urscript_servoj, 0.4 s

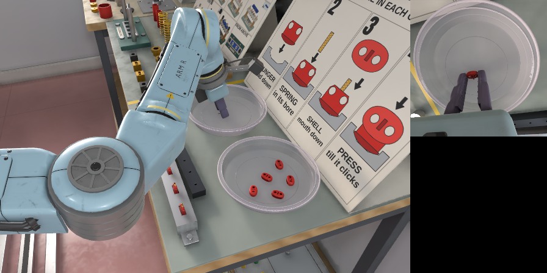R joints 17 100 103 80 99 -112 94, 705 174 18, 30 0 -95, 1 -100 0, 21. Torso joints 497. Base. Camera 499 -358 445, 22 72 -66, 95 -31 -2
servoj([0.3029, 1.7386, 1.7956, 1.3880, 1.7340, -1.9486, 1.6472])
rq_move(182)
set_torso([0.497])
set_base([0.000, 0.000, 0.0000])

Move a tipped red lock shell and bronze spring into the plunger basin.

servoj([0.3811, 1.7769, 1.7256, 1.6265, 1.3803, -1.8188, 1.7508])
rq_move(198)
